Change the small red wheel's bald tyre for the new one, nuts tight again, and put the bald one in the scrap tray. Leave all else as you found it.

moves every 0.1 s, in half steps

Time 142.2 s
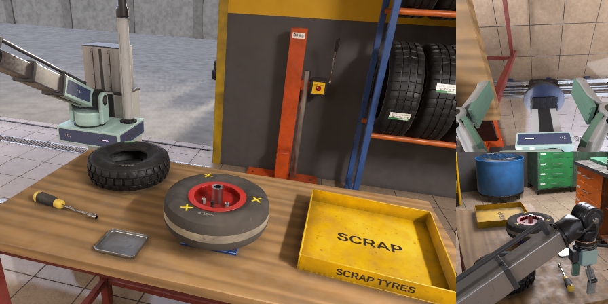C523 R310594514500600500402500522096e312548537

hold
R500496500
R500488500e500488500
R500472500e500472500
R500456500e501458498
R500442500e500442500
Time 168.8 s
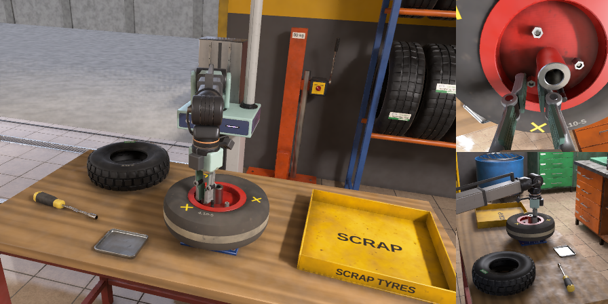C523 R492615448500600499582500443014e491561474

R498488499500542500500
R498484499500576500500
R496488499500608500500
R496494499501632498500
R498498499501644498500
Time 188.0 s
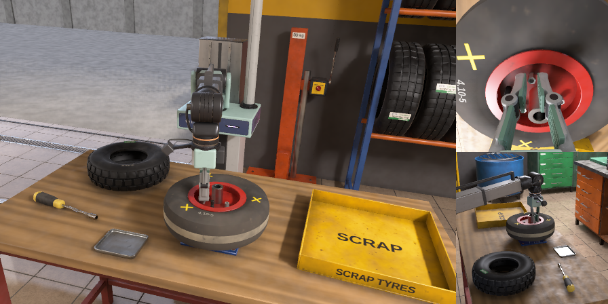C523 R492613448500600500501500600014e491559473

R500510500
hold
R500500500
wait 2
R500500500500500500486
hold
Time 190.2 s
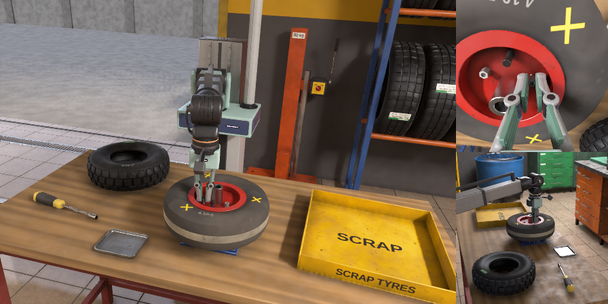C523 R492614448500600500400500493009e491560473

R502500501500358500500
R502500501500358500500
R500500500497358501500
R500500500497358501500
R500500500498358499500
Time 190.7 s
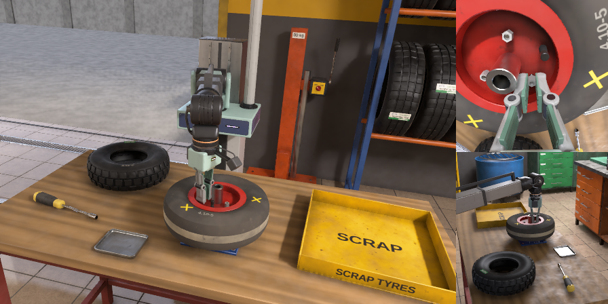C523 R492614448500600501450501413009e491560473

R502500501497380501510
R502500501500424500505
R502500501500464500500
hold
hold
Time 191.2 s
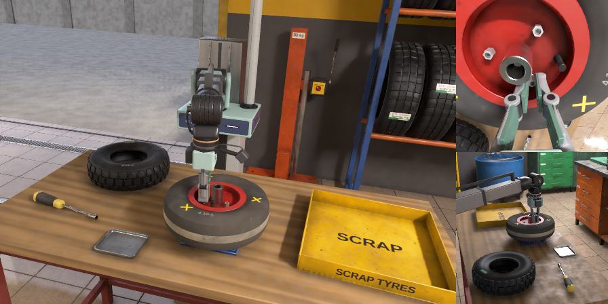C523 R492614448500600500491500400009e491560473

hold
R500500500
hold
R498496499500514500500
R498488499500540500500
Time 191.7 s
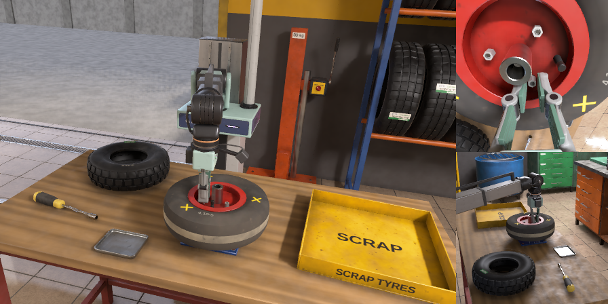C523 R492614448500600500488500401014e491560473

R498484499500574500500
R496488499500604500500
R496494499500624500500
R498498499500634500500
R500498500500638500500
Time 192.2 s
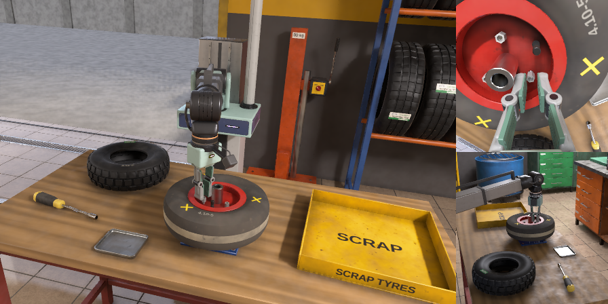C523 R491612448500600500424500436014e491558473

R500500500500640500500
R500500500500640500500
R501500498500640500500
R500500500500640500500
R500500500500640500500
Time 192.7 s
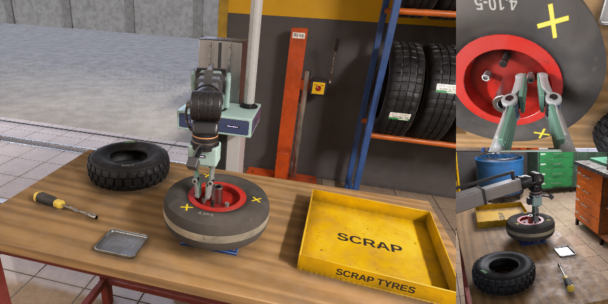C523 R491612448500600500404500527014e491558473

R500500500500640500500
R500500500500640500500
R500500500500640500500
R502500501500640500500
R504504501500628500500
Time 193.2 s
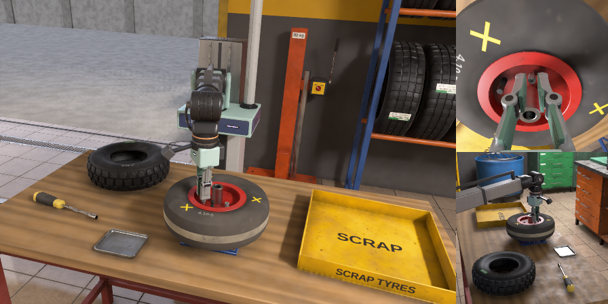C523 R492612448500600500468500595014e491558473

R504512501500606500500
R502516501500574500500
hold
hold
R500502500
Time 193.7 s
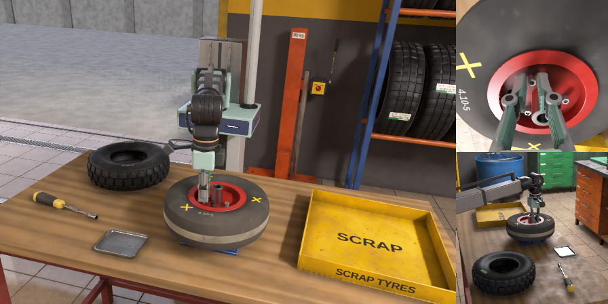C523 R492614448500600500508500600014e491560473

hold
hold
R500500500500500500486
hold
hold
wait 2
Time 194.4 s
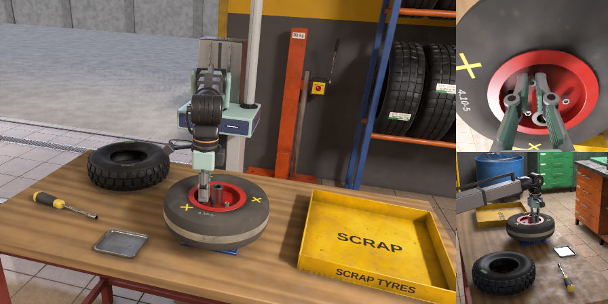C523 R492614448500600500508500600009e491560473

hold
R500500500500474500500
R500500500500428500500
R500500500500382500500
R500500500500356500500
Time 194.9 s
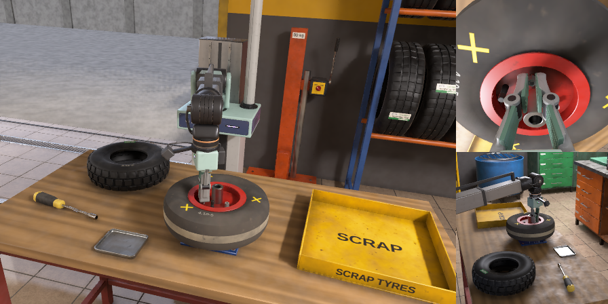C523 R492614448500600500468500595009e491560473

R500500500500346500500
R500500500500344500500
R500500500500342500500
R500500500500342500500
R500500500500342500500
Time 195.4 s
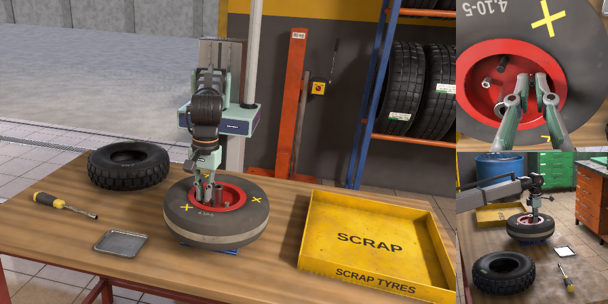C523 R492614448500600500404500527009e491560473

R502500501500340500500
R502500501500340500500
R502500501500340500500
R502500501497340501500
R500500500498342499500
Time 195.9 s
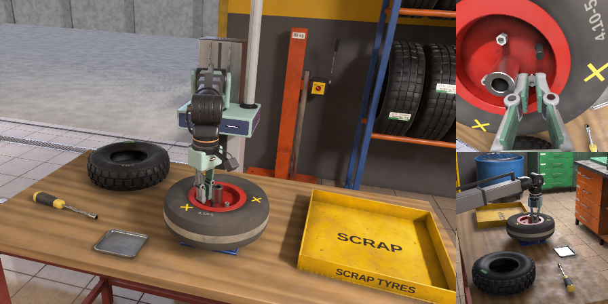C523 R492614448500600501440501420009e491560473

R500500500498342499500
R500500500498340499500
R502500501498340499500
R502500501500342500500
R502498501500368500500
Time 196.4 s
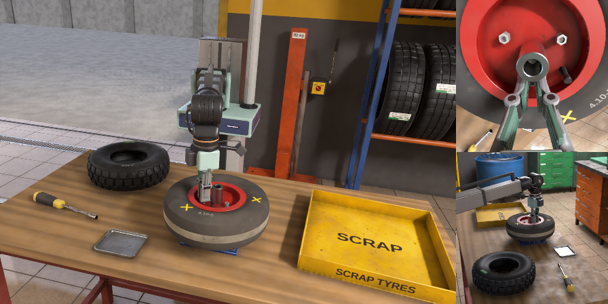C523 R492614448500600500544500410009e491560473

R500492500500414500500
R500490500
hold
hold
hold
hold
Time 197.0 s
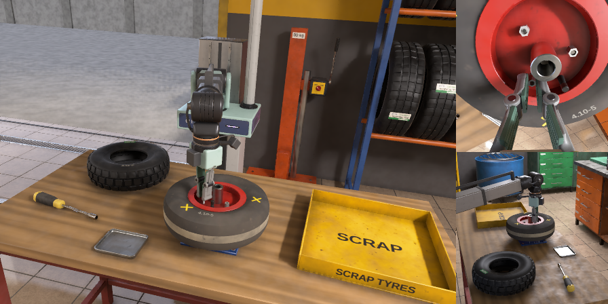C523 R492613448500600500567500426009e491559473

R500472500
R498446499500502500500
R493428497500512500500
R482430495500522500500
R467448492500530500500
